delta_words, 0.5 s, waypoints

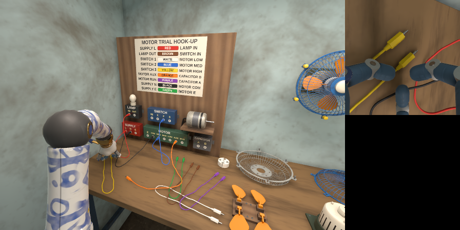R -344 509 747, -18 83 53, 69 -28 67, 21, tips 0 -19 133, 16 9 132, -16 9 132. Base. Camera 547, 1 33 94, 100 -2 0

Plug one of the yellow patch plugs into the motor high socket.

R left 3 down 31 away 18 ccw 1 open 1t500499500i500500500m500500500 B500500500
